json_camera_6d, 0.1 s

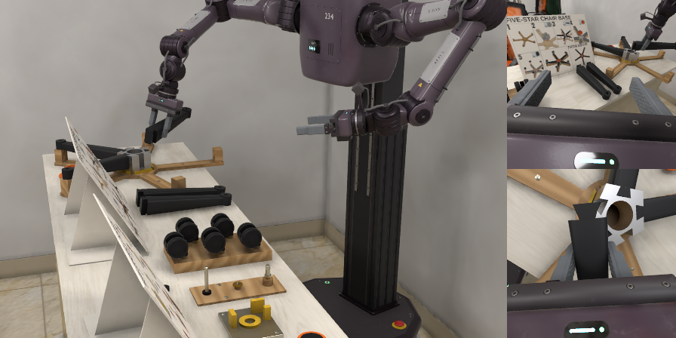R -315 -123 2308, -26 94 21, -90 -31 30, 41. L 139 -113 1814, -94 5 33, 31 -28 91, 110. Base. Camera 735, 0 -95 -31
{"right": {"position": [-0.315, -0.123, 2.308], "rotation": [-0.350, 0.107, -0.930, -0.900, -0.312, 0.303], "gripper": 0.041}, "left": {"position": [0.139, -0.113, 1.814], "rotation": [-0.135, -0.960, -0.246, 0.306, -0.277, 0.911], "gripper": 0.110}, "base": [0.000, 0.000, 0.000]}

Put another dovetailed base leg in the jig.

{"right": {"position": [-0.356, -0.139, 2.346], "rotation": [-0.185, 0.155, -0.970, -0.966, -0.208, 0.151], "gripper": 0.029}, "left": {"position": [0.139, -0.113, 1.814], "rotation": [-0.135, -0.960, -0.246, 0.306, -0.277, 0.911], "gripper": 0.110}, "base": [0.000, 0.000, 0.000]}
